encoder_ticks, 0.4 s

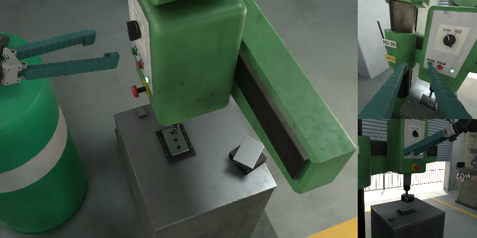R joints -30 -2 84 -57 63 66, 846 103 520, 82 -39 -41, -43 -90 0, 91. Torso joints 190. Camera 157 -444 1450, 50 21 -84, 41 -91 1
1703,2022,3005,1396,2767,2798,91,190

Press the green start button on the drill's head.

1640,1998,2981,1393,2846,2788,91,190
